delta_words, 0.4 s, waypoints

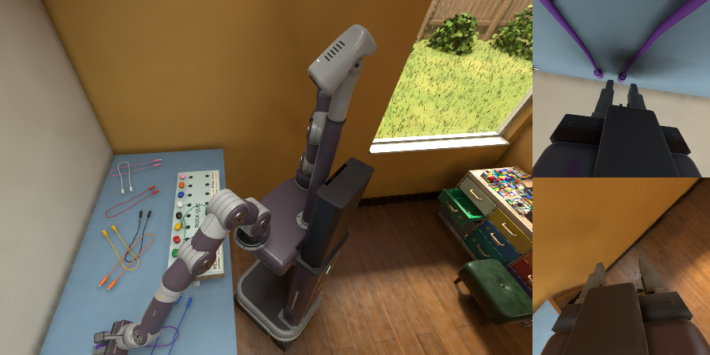R 316 782 1179, 12 84 54, 90 13 -41, 60. L -489 1011 216, -81 58 -5, 7 0 -100, 28. Base. Camera 1043, 3 70 71, 100 -5 0

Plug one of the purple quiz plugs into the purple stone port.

R right 1 away 1 tipaway 0 L right 1 down 18 tipaway 0
